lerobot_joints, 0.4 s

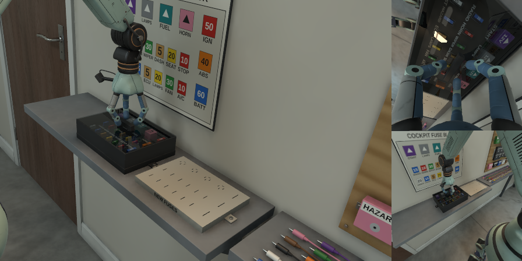R joints 9 26 104 1 43 5, 469 -77 90, -1 -1 -100, 97 -25 -1, 42, tips 0 -30 146, 25 15 146, -24 14 146. Torso joints 284. Base. Camera -297 -698 552, 80 40 -44, 49 -86 11
{"j1.pos": 8.8, "j2.pos": 26.3, "j3.pos": 104.0, "j4.pos": 0.8, "j5.pos": 42.9, "j6.pos": 5.2, "grip.pos": 30, "thumb_x.pos": 0.0, "thumb_y.pos": -30.5, "thumb_z.pos": 146.5, "index_x.pos": 24.8, "index_y.pos": 14.9, "index_z.pos": 146.5, "middle_x.pos": -24.3, "middle_y.pos": 14.5, "middle_z.pos": 146.2, "t1.pos": 283.7, "forward.pos": 0.0, "left.pos": 0.0, "turn_left.pos": 0.0}

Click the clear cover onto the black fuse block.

{"j1.pos": 8.8, "j2.pos": 19.5, "j3.pos": 105.6, "j4.pos": 0.7, "j5.pos": 48.1, "j6.pos": 5.4, "grip.pos": 30, "thumb_x.pos": 0.0, "thumb_y.pos": -30.1, "thumb_z.pos": 146.5, "index_x.pos": 25.1, "index_y.pos": 15.3, "index_z.pos": 146.5, "middle_x.pos": -25.9, "middle_y.pos": 15.2, "middle_z.pos": 146.2, "t1.pos": 283.7, "forward.pos": 0.0, "left.pos": -0.1, "turn_left.pos": 0.0}
